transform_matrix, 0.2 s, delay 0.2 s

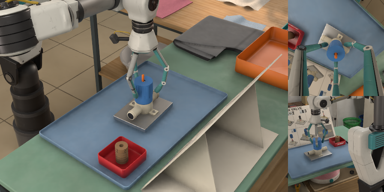R 506 32 98, 0 0 -100, 4 100 0, 65, tips 0 -39 199, 33 19 200, -34 19 200. Camera 1081 -842 843, -44 67 -59, 84 54 -1
matrix: -0.999 0.036 0.003 0.506 0.036 0.999 0.004 0.032 -0.003 0.004 -1.000 0.098; gripper: 0.065; thumb: 0.000 -0.039 0.199; index: 0.033 0.019 0.200; middle: -0.034 0.019 0.200

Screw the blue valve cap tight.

matrix: -0.998 0.068 0.002 0.506 0.068 0.998 0.004 0.031 -0.002 0.005 -1.000 0.098; gripper: 0.054; thumb: 0.000 -0.034 0.199; index: 0.029 0.016 0.200; middle: -0.029 0.017 0.200
